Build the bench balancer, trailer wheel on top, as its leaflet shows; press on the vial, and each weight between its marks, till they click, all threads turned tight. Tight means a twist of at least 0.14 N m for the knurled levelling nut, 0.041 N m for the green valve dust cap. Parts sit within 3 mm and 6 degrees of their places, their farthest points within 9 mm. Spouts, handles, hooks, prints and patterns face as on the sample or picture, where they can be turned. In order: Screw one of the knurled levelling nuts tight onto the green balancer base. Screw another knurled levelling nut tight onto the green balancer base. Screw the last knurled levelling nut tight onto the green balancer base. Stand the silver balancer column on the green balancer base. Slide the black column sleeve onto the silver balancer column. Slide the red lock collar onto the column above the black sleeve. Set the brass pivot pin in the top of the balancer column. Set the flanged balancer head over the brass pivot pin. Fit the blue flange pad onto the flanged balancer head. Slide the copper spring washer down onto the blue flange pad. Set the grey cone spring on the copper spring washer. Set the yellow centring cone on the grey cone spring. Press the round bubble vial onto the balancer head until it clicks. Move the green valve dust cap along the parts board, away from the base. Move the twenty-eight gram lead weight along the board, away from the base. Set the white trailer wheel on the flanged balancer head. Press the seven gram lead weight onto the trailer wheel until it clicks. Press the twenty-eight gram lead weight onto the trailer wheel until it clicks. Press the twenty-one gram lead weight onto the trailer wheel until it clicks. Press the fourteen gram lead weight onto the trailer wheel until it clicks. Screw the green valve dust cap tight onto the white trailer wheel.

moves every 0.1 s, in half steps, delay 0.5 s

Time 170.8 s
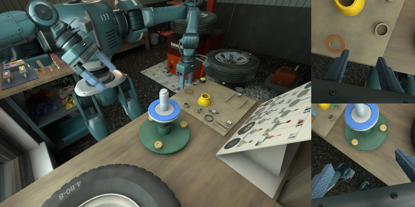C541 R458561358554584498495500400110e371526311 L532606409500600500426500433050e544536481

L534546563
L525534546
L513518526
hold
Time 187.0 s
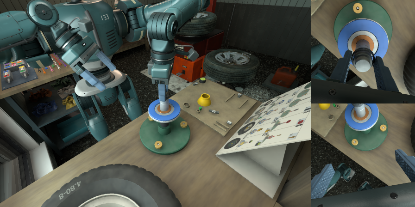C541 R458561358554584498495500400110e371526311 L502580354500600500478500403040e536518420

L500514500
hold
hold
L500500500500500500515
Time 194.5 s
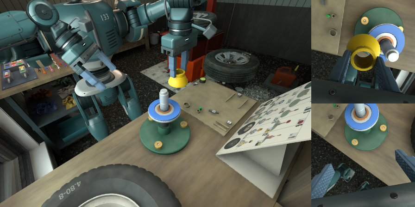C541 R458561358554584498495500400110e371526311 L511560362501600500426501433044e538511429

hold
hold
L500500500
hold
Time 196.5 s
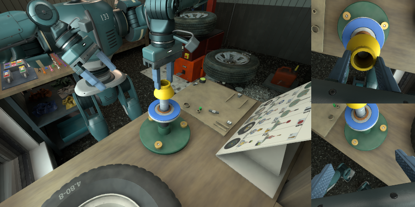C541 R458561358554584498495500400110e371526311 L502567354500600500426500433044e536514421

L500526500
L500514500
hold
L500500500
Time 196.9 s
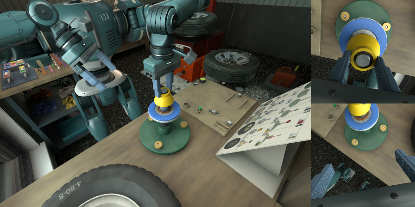C541 R458561358554584498495500400110e371526311 L502575354500600500426500433044e536517421

hold
L500502500500500500514
hold
hold
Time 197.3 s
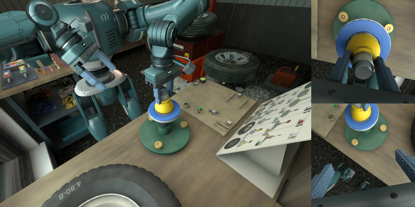C541 R458561358554584498495500400110e371526311 L502582354500600500426500433044e537519420

hold
hold
hold
L500476500
L500450502
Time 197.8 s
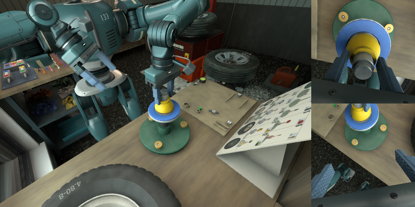C541 R458561358554584498495500400110e371526311 L502582354500600500426500433058e537520420

L505428507
L514426520500498500500
L533452547500496500500
L548488577500494500500e531496582
L559520589500494500500e536512597
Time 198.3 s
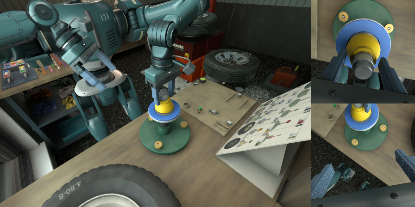C541 R458561358554584498495500400110e371526311 L502579354500600500426500433058e537518421

L559536589500494502500e532522600
L556546586502492502500e527534597
L556548586502492500500e519536594
L556550587502494500500
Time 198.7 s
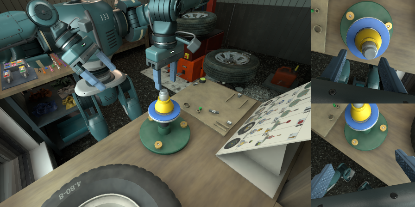C541 R458561358554584498495500400110e371526311 L507567361501600500427500432058e540514431

L556550586500494500500
L556550584500494500500
L556548586500494500500
L556548586502492500500
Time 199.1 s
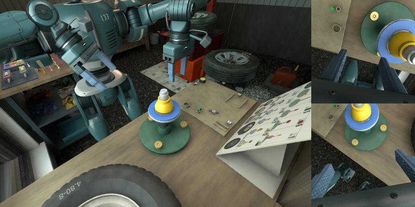C541 R458561358554584498495500400110e371526311 L517573377500600500430500429058e545518447

L556550586502492498500
L556550586502494498500
L554548586500494500500
L556548586500494500500
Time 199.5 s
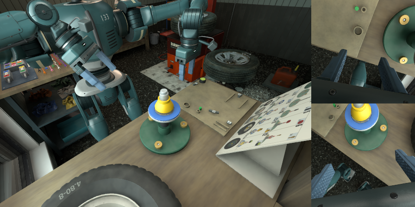C541 R458561358554584498495500400110e371526311 L529584395500600500433499425058e546527468

L556550586500492500500
L556548584502492500500
L556548586502494500500
L556548586500494498500e459516546
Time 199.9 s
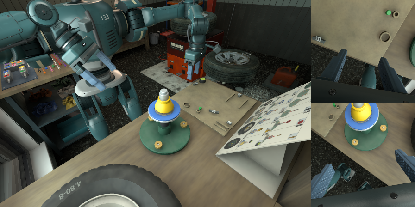C541 R458561358554584498495500400110e371526311 L541594412500600500437500422058e541536488

L553548582500494498500e464516539
L545538567500494500500e476512525
L533528551502496500500e484508515
L517516527e493502507
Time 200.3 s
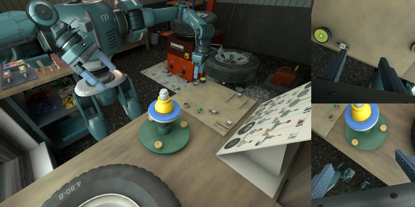C541 R458561358554584498495500400110e371526311 L554606432499600500442500419058e531541505

hold
hold
hold
hold
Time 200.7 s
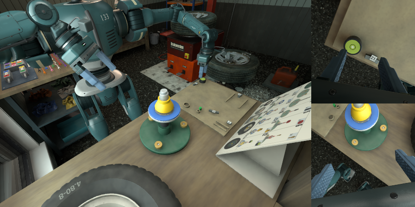C541 R458561358554584498495500400110e371526311 L564615448499600499445499416058e525544510

hold
L500518498
L500536498498498500500
L500540500
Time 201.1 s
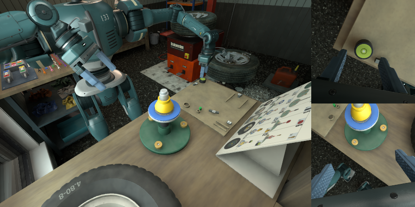C541 R458561358554584498495500400110e371526311 L566616450500600500445500416058e525544511

L500532502
L500528500
L500524500
L500516500
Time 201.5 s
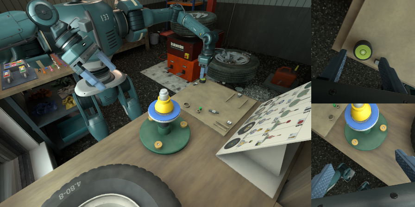C541 R458561358554584498495500400110e371526311 L565620450500600500446500416058e526543510

hold
hold
L500498500500500500473
hold
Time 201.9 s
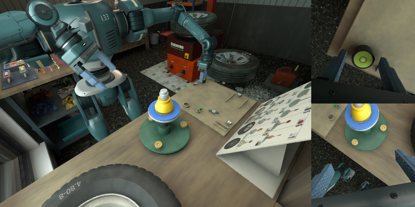C541 R458561358554584498495500400110e371526311 L566626450500600499446499416058e528543508

hold
hold
hold
hold
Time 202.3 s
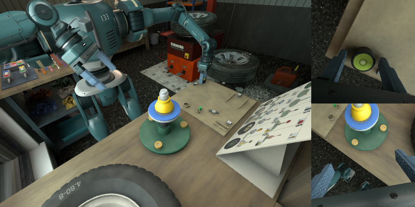C541 R458561358554584498495500400110e371526311 L566627450500600499446499416053e528543508

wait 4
L499476496
L494452489
L478436467
L462434444
L452438423
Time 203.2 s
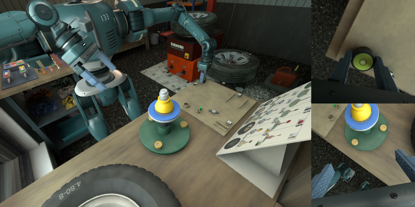C541 R458561358554584498495500400110e371526311 L566627450500600499446499416039e528543508

L446442414
L443446411
L441448411
L442448413
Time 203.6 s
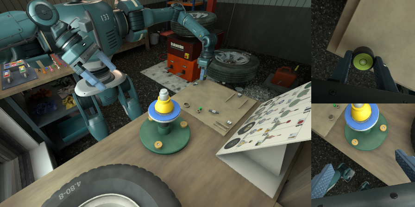C541 R458561358554584498495500400110e371526311 L563617445500600499446499416039e527543509

Re500500500 L441448411e542468426
L444448413
L446446412
L442448413
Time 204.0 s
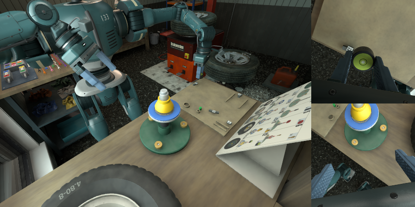C541 R458561358554584498495500400110e371526311 L553606430500600500446500416039e533541502

L441448411
L443448411500502500500e515454400
L443446411e506452397
L444446413e496452399
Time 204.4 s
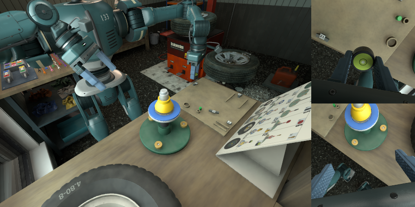C541 R458561358554584498495500400110e371526311 L541595412500600500446500416039e542535487

L442448413
L442448413
L444448413
L443456411
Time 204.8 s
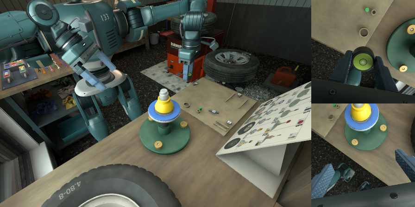C541 R458561358554584498495500400110e371526311 L527582391501600500445501416039e547524461

L441466411
L450484424e464482421
L463496442e469488442
L480500469
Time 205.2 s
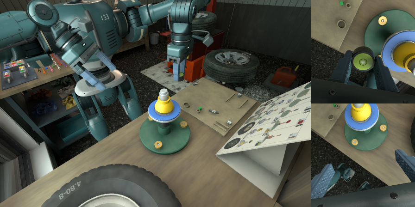C541 R458561358554584498495500400110e371526311 L515571373501600500445501416039e543516440

hold
hold
L502500500
hold
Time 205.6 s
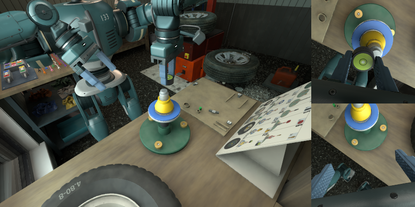C541 R458561358554584498495500400110e371526311 L504565356501600501445501416039e535512423

L500504500
L500514502
L500522502
L500522500
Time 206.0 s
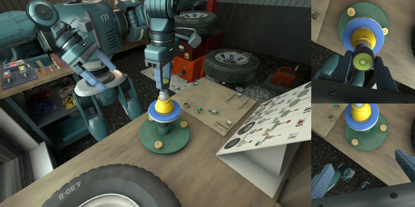C541 R458561358554584498495500400110e371526311 L502565354500600500445500416039e535512422

L500518500
L498516500
L500514500
L500510500
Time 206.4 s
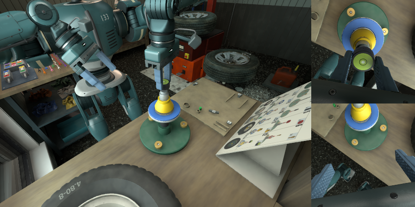C541 R458561358554584498495500400110e371526311 L502567354501600500445500416039e535513421

hold
hold
L500510500
L500520500
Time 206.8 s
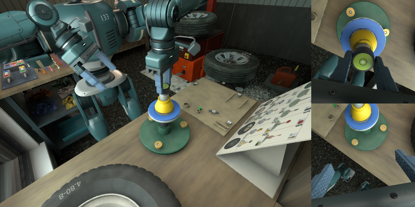C541 R458561358554584498495500400110e371526311 L502571354500600500445500416039e536514421

L500530502
L500538502
L502540502
L502536502
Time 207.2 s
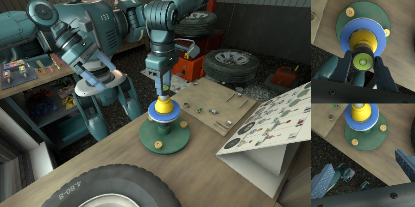C541 R458561358554584498495500400110e371526311 L502572354501600500445500416039e536514421

hold
hold
hold
L502520502
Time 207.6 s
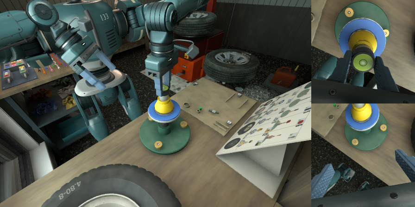C541 R458561358554584498495500400110e371526311 L502573354501600499445499416040e536515421

L502510502
L502502500
L500496500
L500494500
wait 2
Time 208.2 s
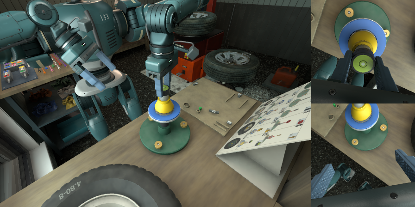C541 R458561358554584498495500400110e371527311 L502573354501600499445500416039e536516421

hold
L500504500
L500506500
hold
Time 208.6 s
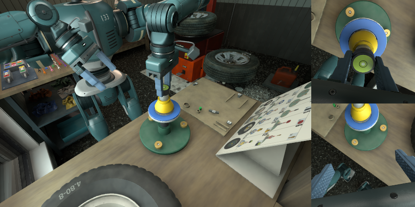C541 R458561358554584498495500400110e371526311 L502573354500600500445500416039e536515421

L500502500500500500511
L500500500
hold
hold
L500498500
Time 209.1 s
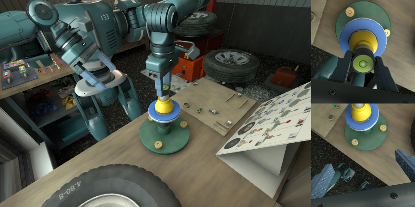C541 R458561358554584498495500400110e371526311 L502573354500600500445500416039e536516421

L500488500
L500476500
L500470500
L500472500
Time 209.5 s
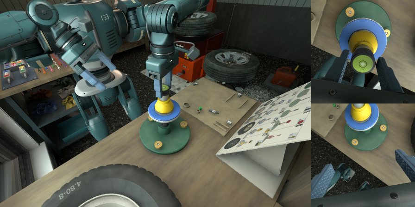C541 R458561358554584498495500400110e371526311 L502573354500600500445500416050e536516421

L500482500
hold
hold
L500502500500500500460
